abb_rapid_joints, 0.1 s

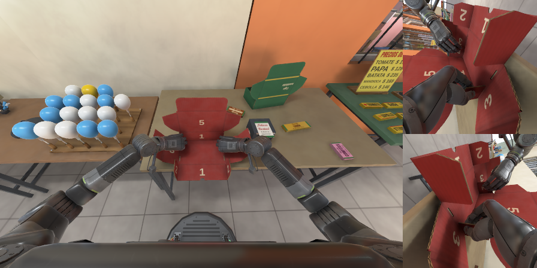R joints 19 33 -33 104 54 -51 -74, 472 -119 36, 62 2 -79, -3 100 0, 2, tips 15 37 124, 20 54 125, 4 53 125, -12 53 121, -27 53 109. L joints 26 39 -45 105 50 -43 -61, 479 114 45, 63 1 -78, -2 100 0, 0, tips 15 -41 124, 20 -53 125, 5 -53 125, -13 -53 122, -29 -51 109. Torso joints 325. Base. Head 0 50. Camera 76 0 633, 63 0 -78, 0 -100 0
T_ROB_R: MoveAbsJ [18.6,33.0,-33.2,104.0,53.9,-50.6,-73.8], vmax, fine, tool0;
T_ROB_R: g_MoveTo 1.6;
T_ROB_R: Set_thumb [14.9,37.0,123.9];
T_ROB_R: Set_index [19.9,54.0,125.0];
T_ROB_R: Set_middle [4.0,53.4,125.2];
T_ROB_R: Set_ring [-11.9,52.7,121.4];
T_ROB_R: Set_little [-27.4,52.7,108.7];
T_ROB_L: MoveAbsJ [26.0,39.0,-44.9,105.1,50.4,-43.2,-60.5], vmax, fine, tool0;
T_ROB_L: g_MoveTo 0.0;
T_ROB_L: Set_thumb [14.6,-41.2,123.7];
T_ROB_L: Set_index [20.0,-53.0,125.2];
T_ROB_L: Set_middle [4.5,-53.2,125.1];
T_ROB_L: Set_ring [-12.6,-53.2,121.7];
T_ROB_L: Set_little [-28.6,-51.3,109.0];
Set_torso [325.2];
Set_base [0.0,0.0,0.0];
Set_head [-0.1,50.0];

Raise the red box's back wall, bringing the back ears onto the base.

T_ROB_R: MoveAbsJ [18.7,32.9,-33.1,104.0,53.9,-50.6,-73.8], vmax, fine, tool0;
T_ROB_R: g_MoveTo 10.2;
T_ROB_R: Set_thumb [14.9,32.0,123.9];
T_ROB_R: Set_index [19.9,60.0,125.0];
T_ROB_R: Set_middle [4.0,60.4,125.1];
T_ROB_R: Set_ring [-11.9,59.7,121.4];
T_ROB_R: Set_little [-27.4,58.7,108.7];
T_ROB_L: MoveAbsJ [25.9,38.8,-45.1,104.2,50.8,-43.0,-60.8], vmax, fine, tool0;
T_ROB_L: Set_thumb [15.9,-68.7,110.5];
T_ROB_L: Set_index [19.6,-35.0,116.6];
T_ROB_L: Set_middle [4.9,-44.2,120.3];
T_ROB_L: Set_ring [-11.6,-50.5,120.1];
T_ROB_L: Set_little [-28.4,-49.8,109.2];
Set_base [-0.1,0.0,0.0];
Set_head [0.0,49.9];
